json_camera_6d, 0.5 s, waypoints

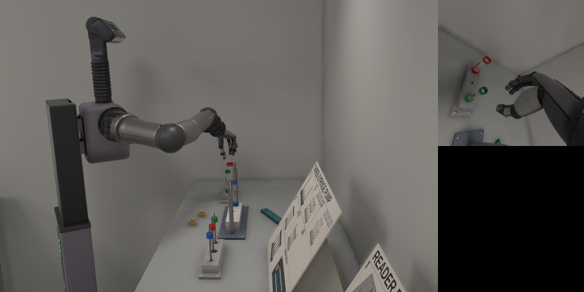R 35 32 1748, 14 95 27, 63 -30 72, 33, tips 13 17 105, 20 62 105, 6 62 105, -9 34 55. Base. Camera 604, -4 -98 -21
{"arm": {"position": [0.035, 0.032, 1.748], "rotation": [-0.764, -0.065, 0.642, 0.629, -0.296, 0.719], "gripper": 0.033, "thumb": [0.013, 0.017, 0.105], "index": [0.020, 0.062, 0.105], "middle": [0.006, 0.062, 0.105], "ring": [-0.009, 0.034, 0.055]}, "base": [0.000, 0.000, 0.000]}

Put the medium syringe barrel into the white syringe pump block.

{"arm": {"position": [0.034, 0.075, 1.796], "rotation": [-0.932, -0.039, 0.362, 0.361, -0.210, 0.909], "gripper": 0.033, "thumb": [0.013, 0.017, 0.104], "index": [0.020, 0.062, 0.105], "middle": [0.006, 0.062, 0.105], "ring": [-0.009, 0.034, 0.054]}, "base": [0.000, 0.000, 0.000]}
